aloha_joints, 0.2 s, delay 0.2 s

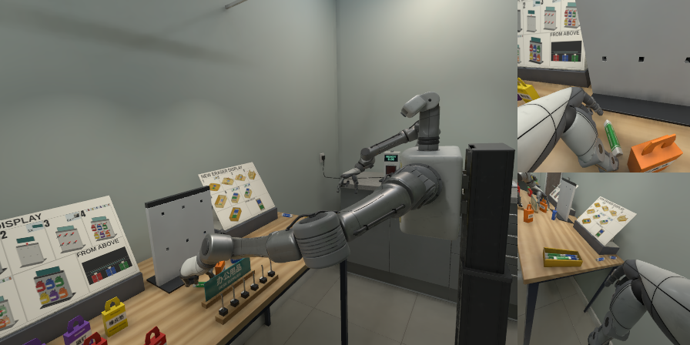R joints 45 114 -63 120 137 -25 -35, 482 -473 127, 5 20 -98, 86 49 15, 61, tips 10 -2 134, 16 104 135, 7 47 80, -11 43 71. L joints 37 81 -55 91 64 -28 72, 695 539 33, 22 -43 -88, -87 -49 2, 55, tips 11 -3 134, 16 -100 136, 7 -47 80, -11 -43 71. Torso joints 698. Base. Camera 1 1124 553, 57 -81 -17, -82 -56 -7
[0.650, 1.407, -0.964, 1.582, 1.123, -0.492, 1.256, 0.53, 0.011, -0.003, 0.134, 0.016, -0.100, 0.136, 0.007, -0.047, 0.080, -0.011, -0.043, 0.071, 0.789, 1.982, -1.108, 2.099, 2.384, -0.437, -0.603, 0.59, 0.010, -0.002, 0.134, 0.016, 0.104, 0.135, 0.007, 0.047, 0.080, -0.011, 0.043, 0.071, 0.698, 0.000, 0.000, 0.000]

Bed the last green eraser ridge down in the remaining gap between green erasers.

[0.617, 1.366, -0.942, 1.582, 0.999, -0.510, 1.370, 0.53, 0.011, -0.002, 0.134, 0.016, -0.100, 0.136, 0.007, -0.047, 0.080, -0.011, -0.043, 0.071, 0.789, 1.981, -1.108, 2.099, 2.383, -0.437, -0.603, 0.59, 0.010, -0.002, 0.134, 0.016, 0.104, 0.136, 0.007, 0.047, 0.080, -0.011, 0.043, 0.071, 0.698, 0.000, 0.000, 0.000]
